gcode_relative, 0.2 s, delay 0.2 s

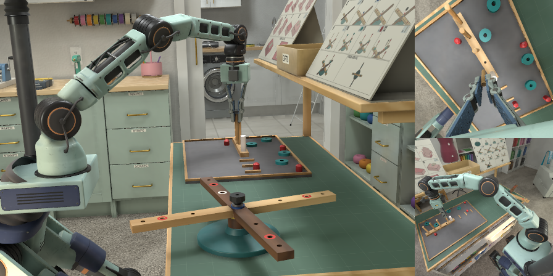R 560 360 889, 0 0 -100, 96 -29 0, 10. Base. Camera 336 -1324 1204, 7 97 -22, 100 -8 -4

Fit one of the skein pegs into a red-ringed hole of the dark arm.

G91 G1 X-23.6 Y-39.1 Z3.6 A0.5 B-0.1 C-0.1 S0.2
